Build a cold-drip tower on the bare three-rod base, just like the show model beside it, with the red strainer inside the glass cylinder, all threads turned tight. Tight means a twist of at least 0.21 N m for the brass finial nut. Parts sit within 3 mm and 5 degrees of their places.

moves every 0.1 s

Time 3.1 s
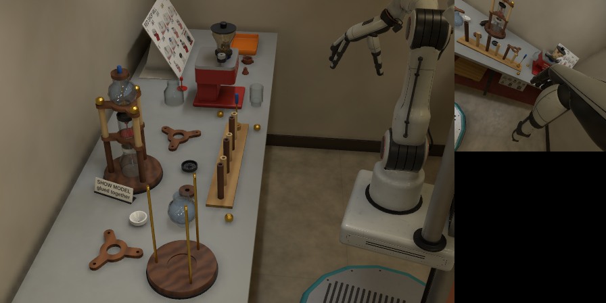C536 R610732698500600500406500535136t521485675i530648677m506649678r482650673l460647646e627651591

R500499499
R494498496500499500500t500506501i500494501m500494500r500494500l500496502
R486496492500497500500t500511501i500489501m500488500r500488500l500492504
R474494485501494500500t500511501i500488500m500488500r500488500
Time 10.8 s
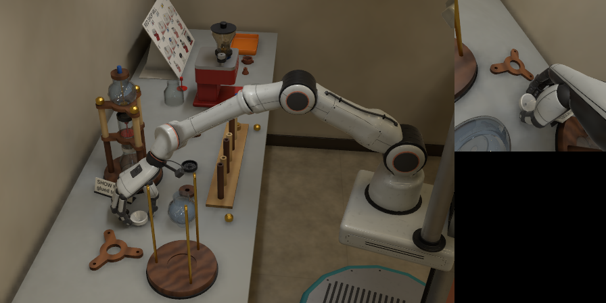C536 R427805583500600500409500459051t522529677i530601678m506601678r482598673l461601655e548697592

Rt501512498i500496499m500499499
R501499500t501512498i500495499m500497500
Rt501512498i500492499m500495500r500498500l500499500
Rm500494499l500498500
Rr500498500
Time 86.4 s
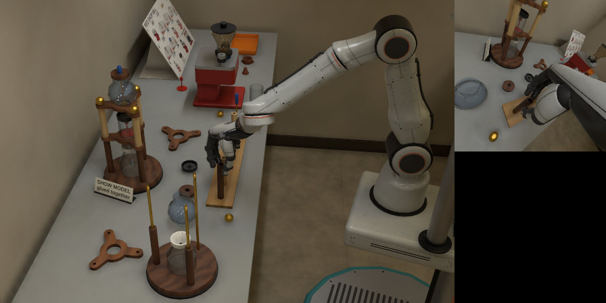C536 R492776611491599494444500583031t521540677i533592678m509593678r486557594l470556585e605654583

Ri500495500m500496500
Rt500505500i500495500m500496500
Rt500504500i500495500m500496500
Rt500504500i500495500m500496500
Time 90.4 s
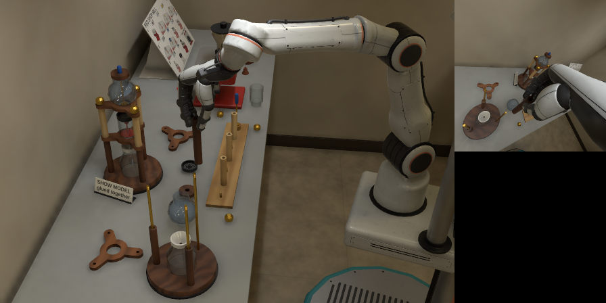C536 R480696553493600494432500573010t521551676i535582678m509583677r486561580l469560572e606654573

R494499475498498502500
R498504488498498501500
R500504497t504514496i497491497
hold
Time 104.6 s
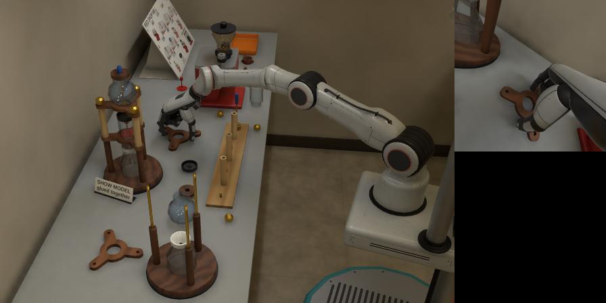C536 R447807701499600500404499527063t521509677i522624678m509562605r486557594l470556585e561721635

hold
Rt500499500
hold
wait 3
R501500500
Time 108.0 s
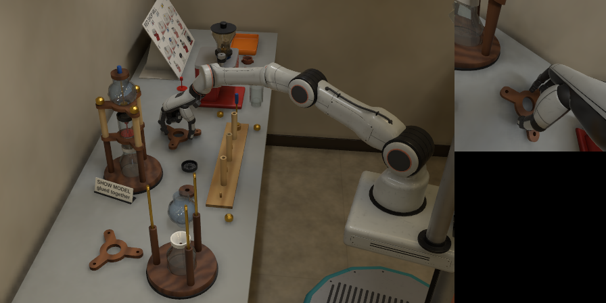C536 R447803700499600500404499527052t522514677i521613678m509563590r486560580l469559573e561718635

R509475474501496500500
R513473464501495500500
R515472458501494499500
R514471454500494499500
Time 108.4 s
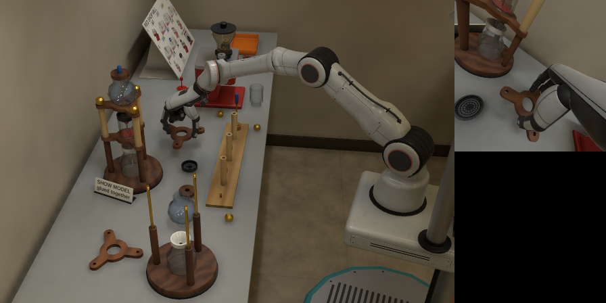C536 R453792684498600502402498520053t522514677i521613678m509564589r486561579l469559572e566696627

R513471453500494499500
R512471454500494499500
R511471454500493498500
R510470454499494498500
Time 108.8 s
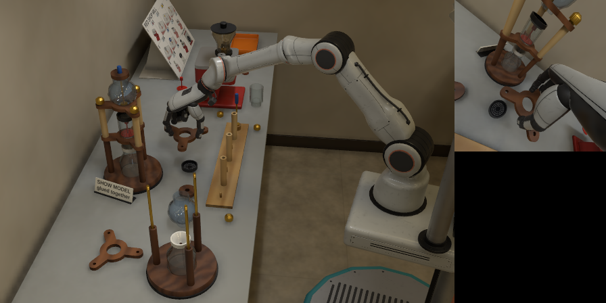C536 R458780664498600503401498511053t522514677i521613678m509564589r486561579l469559572e574679616

R509469454499494499500
R508468455499494499500
R506468455499494498500
R505468455499494498500
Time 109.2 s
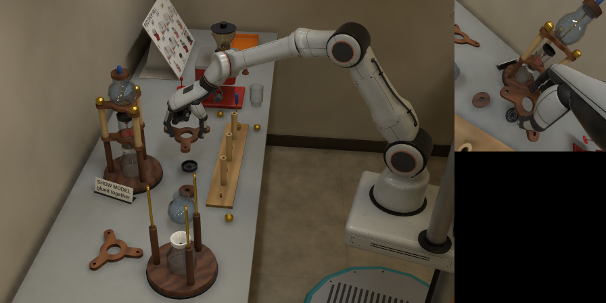C536 R462767645498600503400498503053t522514677i521613678m509564589r486561579l469559572e582668606

R504467455499494499500
R503466456499495499500
R501466457499495499500
R500466457499494499500
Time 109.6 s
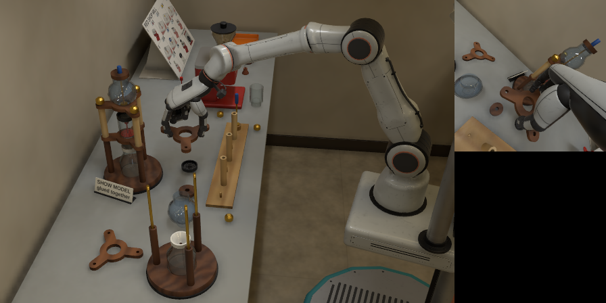C536 R463753626498600503400498495053t522514677i521613678m509564589r486561579l469559572e589661597

R499466456498494499500
R497466455498495500500
R496467456499496500500
R496468455499495499500
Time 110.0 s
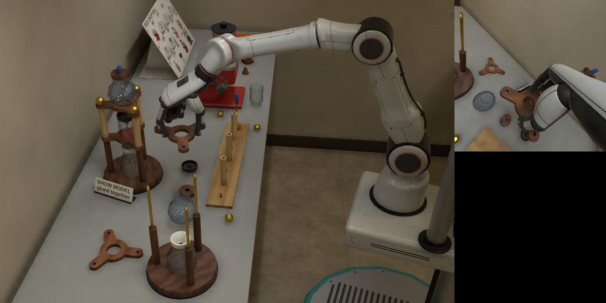C536 R462739606498600502401498488053t522514677i521613678m509564589r486561579l469559572e594658591

R496470455498495499500
R496472454498495500500
R496475452498496500500
R497478451499496500500
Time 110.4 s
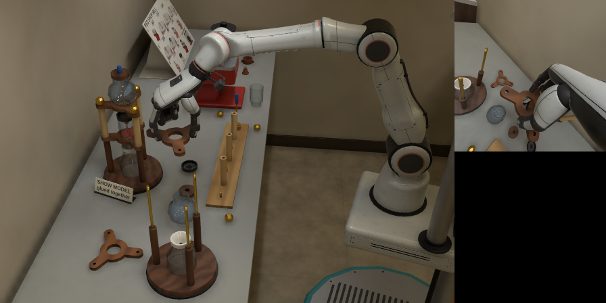C536 R460729586499600500402499481053t522514677i521613678m509564589r486561579l469559572e595657586

R498481450499496500500
R500484448498495500500
R502488448499495500500
R504492448499496500500
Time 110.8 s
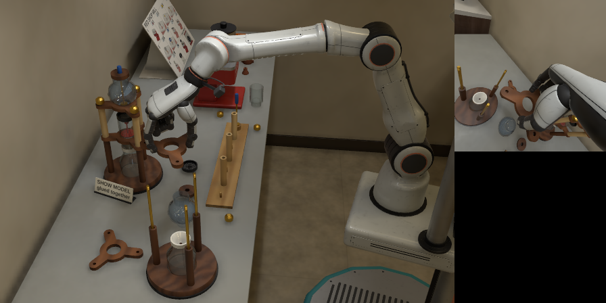C536 R460723563499600500403499475053t522514677i521613678m509564589r486561579l469559572e595657581

R505494446499496500500
R507497447499496500500
R509501448499496500500
R511504453499496500500
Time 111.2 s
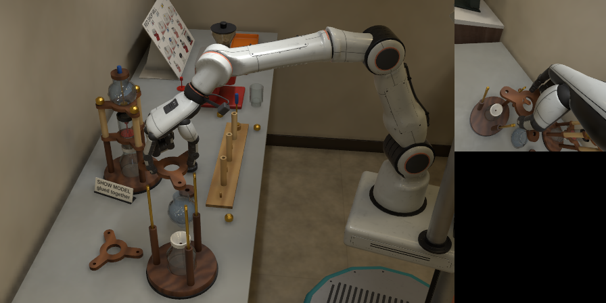C536 R463723543499600500405499470053t522514677i521613678m509564589r486561579l469559572e595657575

R510505460499496500500
R507507475499497501500
R504508488499498501500
R503505497499499500500
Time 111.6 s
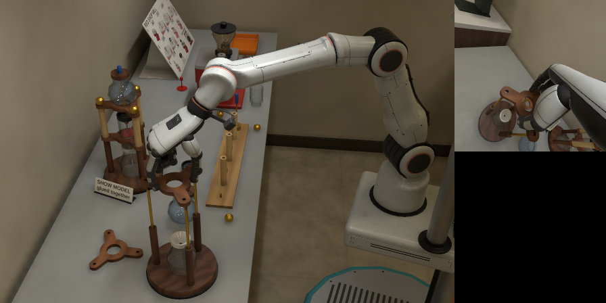C536 R466726530499600499406499466053t522514677i521613678m509564589r486561579l469559572e596657573

R502501500
hold
hold
R502499502
R503500503501500500500
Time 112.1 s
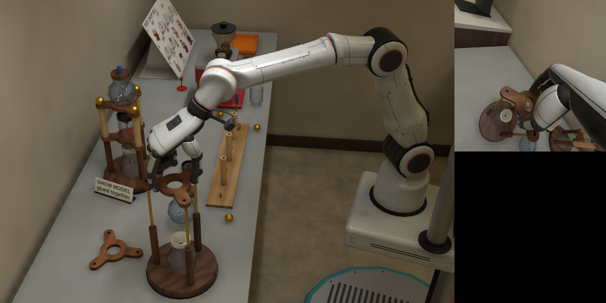C536 R466727530499600499406499466053t522514677i521613678m509564589r486561579l469559572e596657573

R503502502
R502503501501500501500
R501504501
R502504501
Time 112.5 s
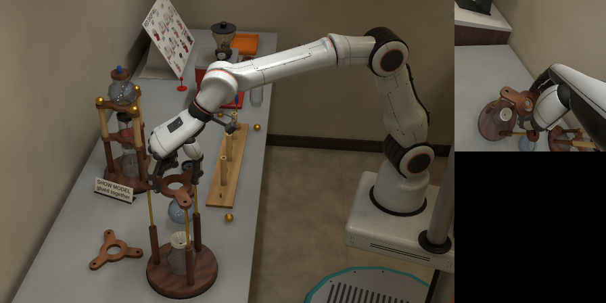C536 R466728531499600500406499466053t522514677i521613678m509564589r486561579l469559572e596657573

R502505501
R501503501
R501501501
hold
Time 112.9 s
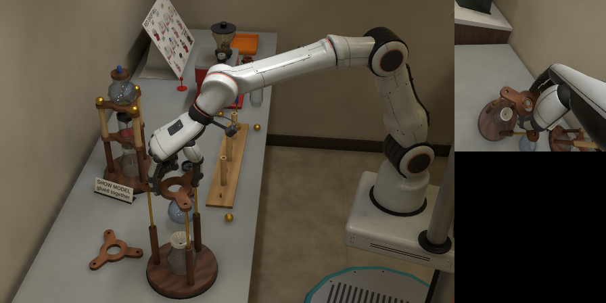C536 R466730531499600500406499466053t522514677i521613678m509564589r486561579l469559572e596657573

hold
R502508500
R502518500
R501527500
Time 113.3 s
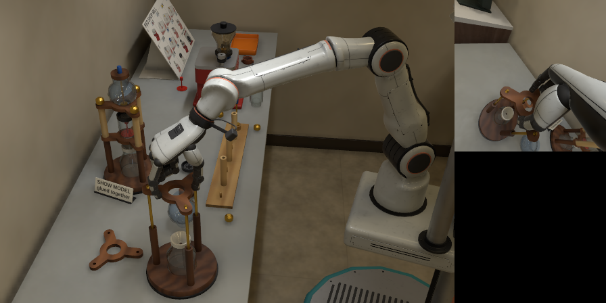C536 R466734531499600500406499466053t522514677i521613678m509564589r486561579l469559572e595657573

R501530501
R502533501500500500500
R502534500
R502533500
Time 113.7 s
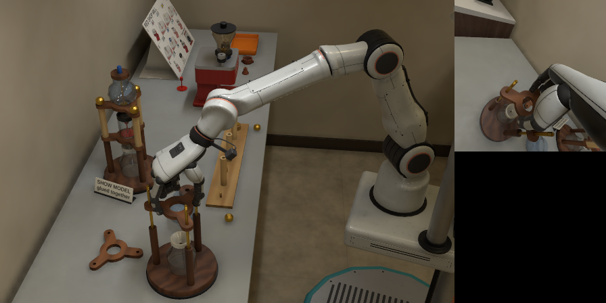C536 R466749531499600501406499465053t522514677i521613678m509564589r486561579l469559572e593658572

R502533500
R501529501
R501524501
R502517501
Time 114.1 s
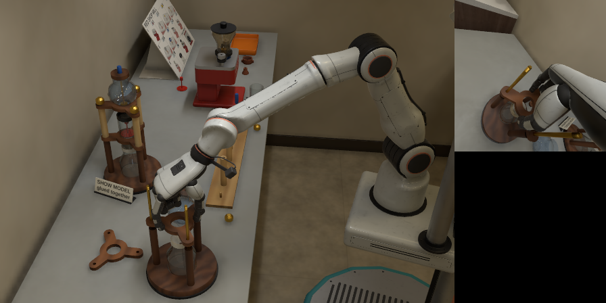C536 R466762531499600500406499465053t522514677i521613678m509564589r486561579l469559572e589660571

R502512500
R501505500
hold
hold
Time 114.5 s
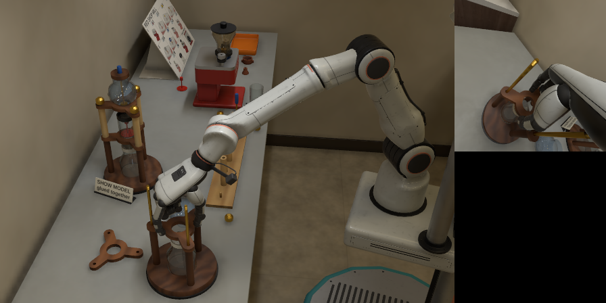C536 R466766531499600500406499465054t522514676i521613678m509564589r486561579l469559572e588661571

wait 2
Rt501510499i500491499
R501498501t500502500i500498500
Rt500499500i500501500
Rt500498500i500501500
Rt500498500i500502500
Rt500498500i500502500
Rt500495500i500508500m500499505r500498503l501498503
Rt500497500m500497510r500499505l500498505
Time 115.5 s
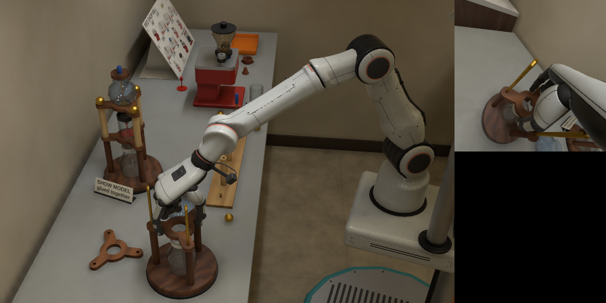C536 R466765531499600500406499466060t521510677i521618678m509564590r486560580l469559573e588661571

Rt500499500m500497511r500496507l501496506
Rt500501500m500500508r500498508l501498507
R502497500m500501506r500499506l500500505
R502489500t500501500m500500504r500501505l500501504
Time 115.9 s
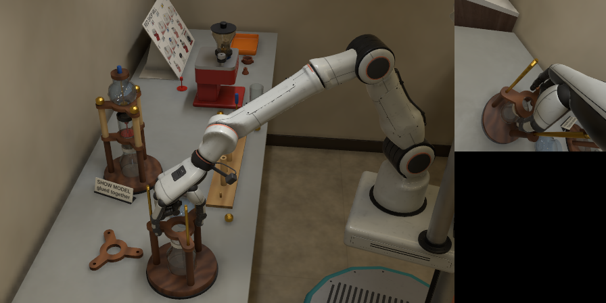C536 R466765531499600500406499466062t521509677i521623678m509562602r486557590l469555581e588661571

R501479501m500500503r500500503
R501465501r500500503l501500502
R501456501
R501450501
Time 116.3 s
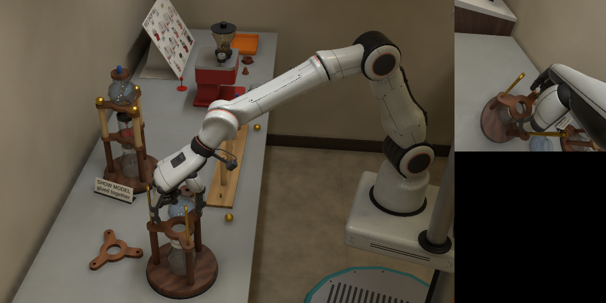C536 R466755531499600500406499466062t521509677i521623678m509562605r486557593l470556584e592659572

R501449501
R501450500
R501454500
R501465501500499499500
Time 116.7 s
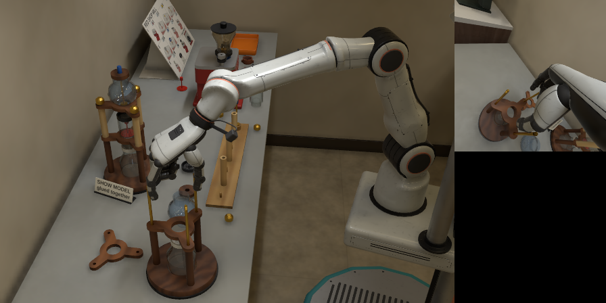C536 R466731531498600500406499466062t521509677i521623678m509562605r486557594l470556584e596657573

R501476501
R501487501
hold
hold
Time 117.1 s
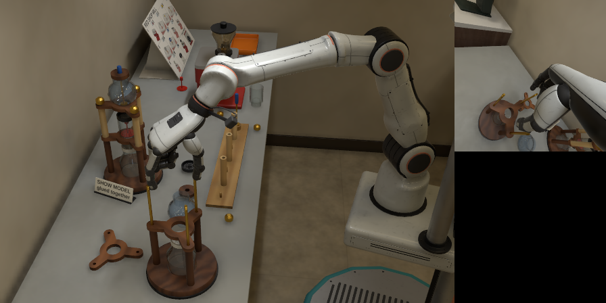C536 R466725531499600500406499465062t521509677i521623678m509562605r486557594l470556584e596657573

hold
Rt500499500i501501500m500500501
Rt500494501i503508501m499501516
Rt500485501i507515501m498513544
Rt500482500i508521499m499552565
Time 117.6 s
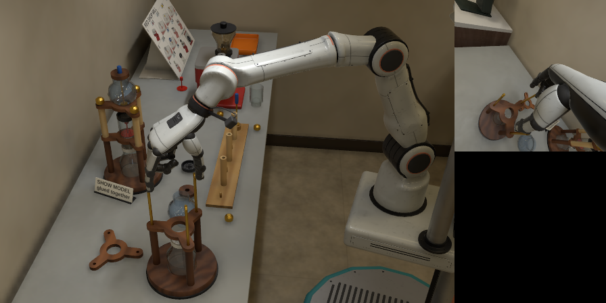C536 R466725531499600500406499465084t521498678i526636679m507569641r486557594l470556584e596657573

Rt500483498i509512499m501581550
Ri506508498m502569522
Rm502532501
Rm501510499
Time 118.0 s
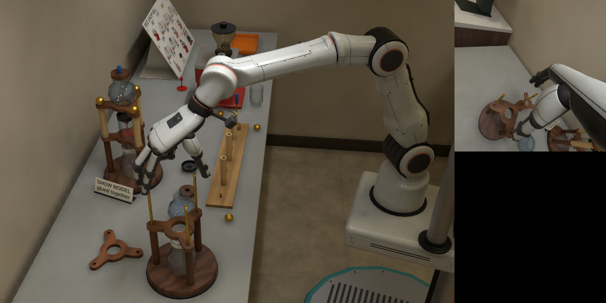C536 R466725531499600500406499465136t521485675i534648677m509646677r486557594l470556584e596657573

Rt500499500
hold
hold
R504494509500501500500t500505501i500491501m500493500
R506489520500502500500t500511501i500485501m500488500
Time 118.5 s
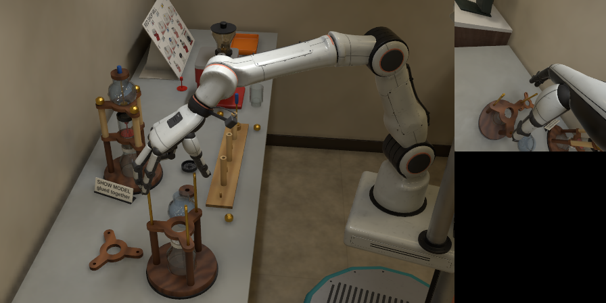C536 R467724532499600500406500465136t521485675i534645678m509647678r486557594l470556584e597657573

R508487535500503501500t500515501i500486500m500487500
R510490545501503500500i500488500m500488500
R512494552501504500500i500488500m500488500
R513499553501505500500i500487500m500488500
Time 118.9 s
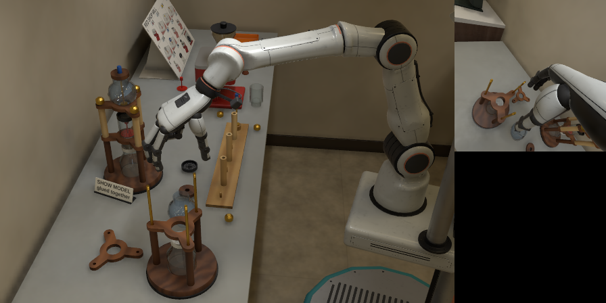C536 R469720547498600501405499469107t521501679i534628678m509631678r486557594l470556584e603654578

R514503553501506500500t500501498i500488500m500488500
R514505553501507499500t500508500i500495500m500488500
R515507553502507499500t500512500i500495500m500495500
R516508552502507500500t500512500m500495500
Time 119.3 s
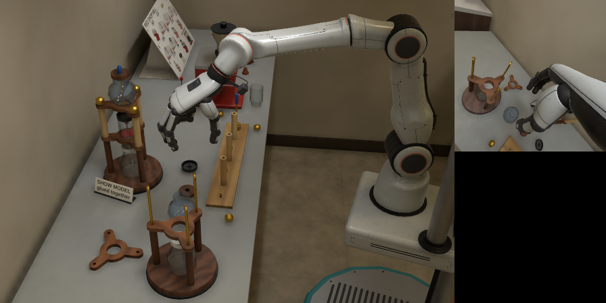C536 R475723573499600502402499479085t521508677i534615678m509615678r486557594l470556584e610652581

R518508551502508500500t500511500i500497500
R519509552502509499500t500501500i500498500
R519510551501510499500t500505500i500496500m500495500r500500497l500500498
R519510550501510499500i500500501m500499500r499500500l500499500
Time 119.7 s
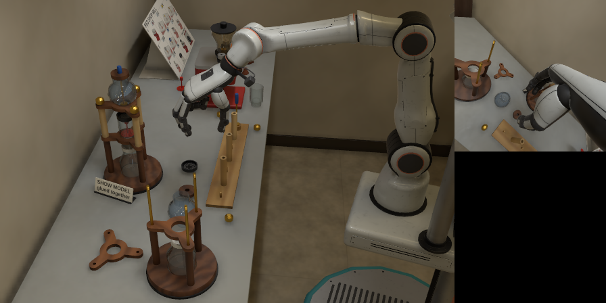C536 R482727595499600502400499492074t521516677i534611678m509611678r486557593l470556584e617651583

R521511550502510499500t500505500i500499500m500499500
R522511549502511500500t500502500i500502500m500502500r500500501
R523511548501512500500
R524511548501512499500
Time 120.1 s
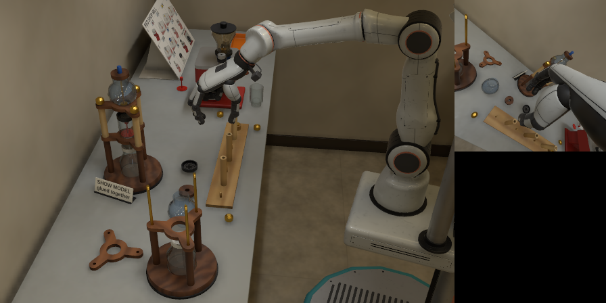C536 R491732616499600503400499509070t521521677i534612678m509612678r486557594l470555584e621651584

R525511548501512499500
R525511548501513499500
R527511547501514499500
R526511547501514500500
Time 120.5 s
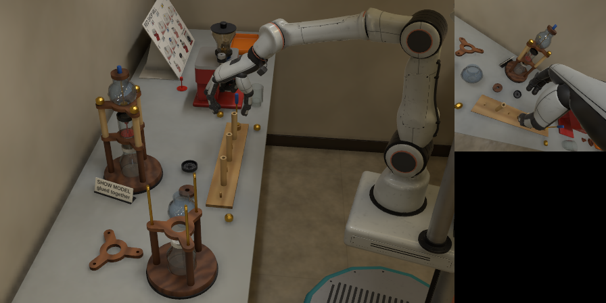C536 R502737637500600502404500528070t521521677i534612678m509612678r486557593l470555584e623650584

R527511546500514500500
R527511547500515499500
R527512547501515499500
R525512547501515500500
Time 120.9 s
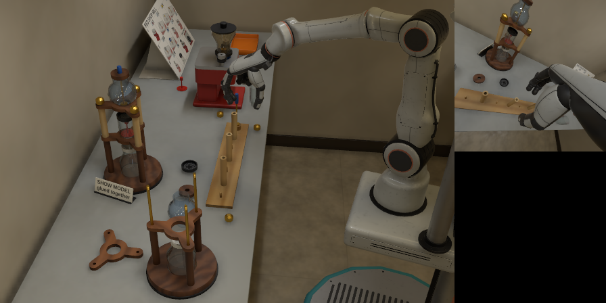C536 R513742657500600501412500548070t521521677i534612678m509612678r486557593l470555584e623650586

R525512548501515500500
R524513548501514500500
R523513548500514500500
R521514549500514500500
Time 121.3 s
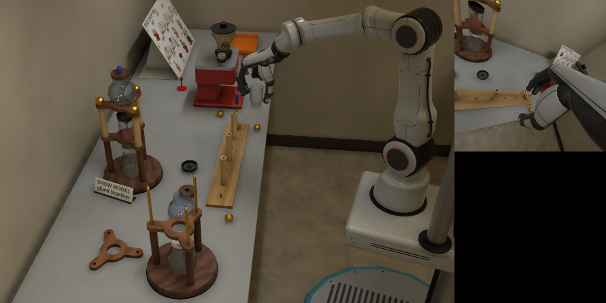C536 R522748678499600499424500566070t521521677i534612678m509612678r486557593l470555584e619651591

R519515549501513500500
R516515550501512500500
R514516550501511500500
R512517551501511500500
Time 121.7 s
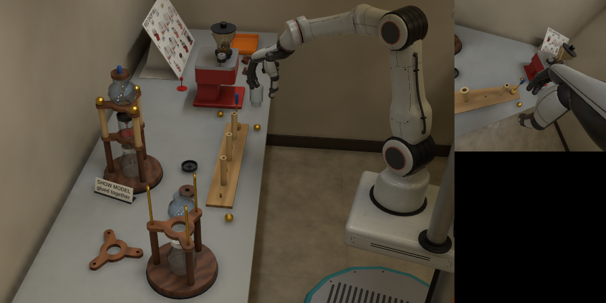C536 R529754700499600498437501578070t521521677i534612678m509612678r486557593l470555584e613654602

R509518551502510500500
R507518552502509500500
R504519551502508500500
R501520551502507500500
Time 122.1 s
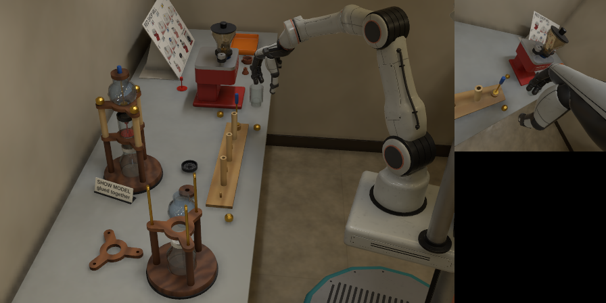C536 R532763722499600498449501586070t521521677i534612678m509612678r486557593l470555584e606661617

R499521550502506500500
R497521549502505500500
R495521549502504500500
R493521549502504500500
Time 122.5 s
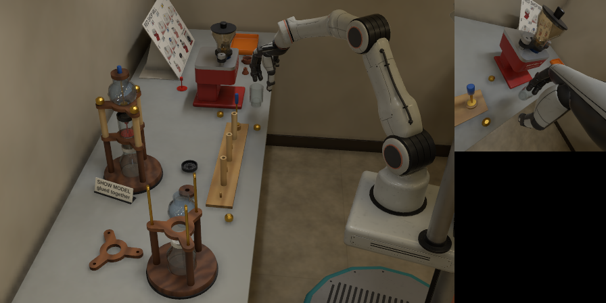C536 R531772744499600498455502589070t521521677i534612678m509612678r486557593l470555584e599674634

R492521547502503500500
R491520542503502500500
R493517530503502500500
R494512518503502501500
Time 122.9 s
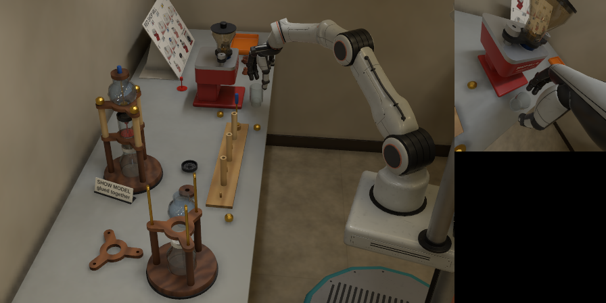C536 R528781762500600498458502591070t521521677i534612678m509612678r486557593l470555584e594691647

R496506508
hold
R499499499501500500500
hold
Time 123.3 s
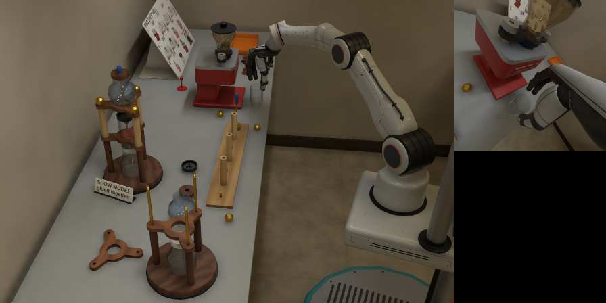C536 R527782764499600500459500591070t521521677i534612678m509612678r486557593l470555584e593693648

hold
hold
hold
R500498498
R499498497
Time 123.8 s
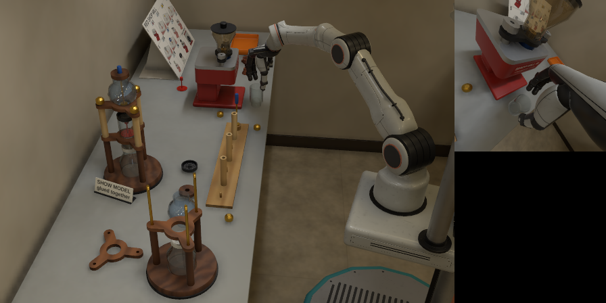C536 R526783764500600500459500591070t521521677i534612678m509612678r486557593l470555584e593693648

hold
R500498498
hold
hold
R500506499
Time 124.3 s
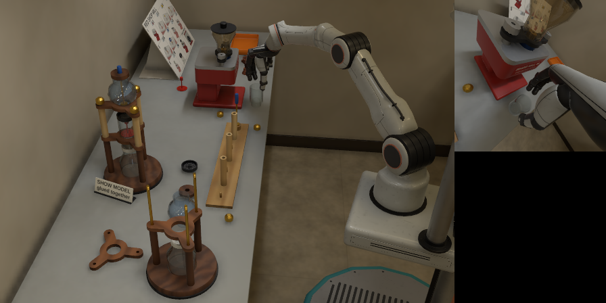C536 R526782764500600500459500591070t521521677i534612678m509612678r486557593l470555584e593693648

R499513499501500500500
R499516499
R500513499
R501507499
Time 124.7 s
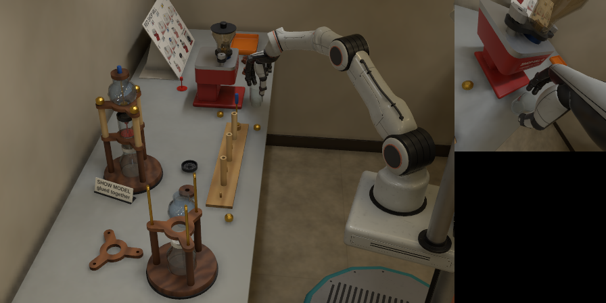C536 R526789764500600500459500591070t521521677i534612678m509612678r486557593l470555584e592695649

hold
hold
Rt500503500i500497500m500497500
Rt500505500i500495500m500495500
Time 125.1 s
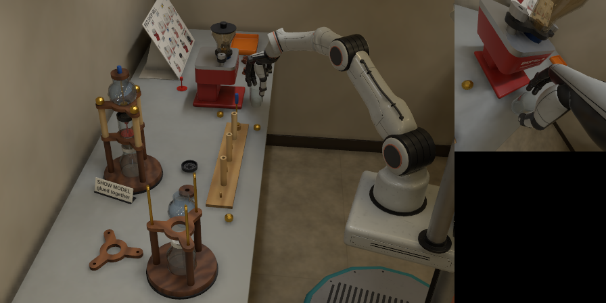C536 R526789764500600501459499591067t521522677i534611678m509610678r486557593l470555584e592695649

Rt500505500i500495500m500495500
Rt500504500i500494500m500495500
Rt500504500i500494500m500495500
Rt500504500i500494500m500495500
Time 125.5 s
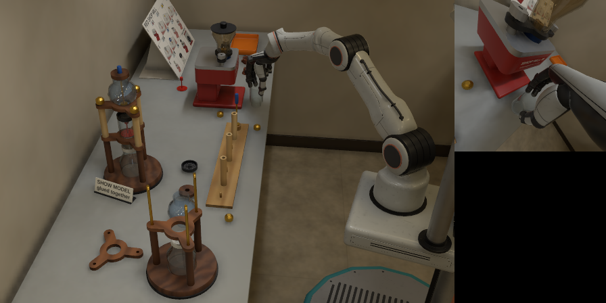C536 R526789764500600501459499591054t522528677i534603678m509603678r486557593l470555584e592695649

Rt500504500i500494500m500495500
Rt500499500i500494500m500495500
Rt500502500i500498500m500499500
Rt500509498i499497499m500498499r500500498l501501498
